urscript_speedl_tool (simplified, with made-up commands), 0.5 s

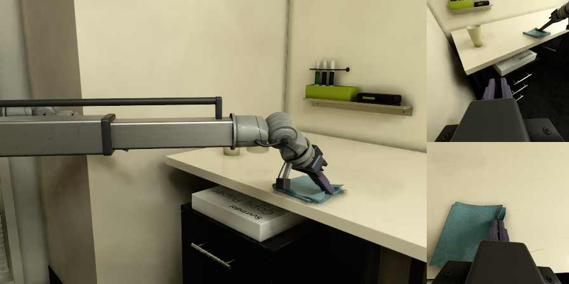R 279 309 852, 59 69 42, 58 0 -82, 2. L -268 254 1077, 86 47 19, 21 0 -98, 13. Camera 1068, 0 22 98, 100 0 0

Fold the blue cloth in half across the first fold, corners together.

right: speedl(in_tool([0.044, -0.027, -0.045, 0.00, 0.33, -0.01]), a=5)
right: rq_move(241)
left: speedl(in_tool([0.000, 0.000, 0.000, 0.00, 0.00, 0.00]), a=5)
left: rq_move(213)
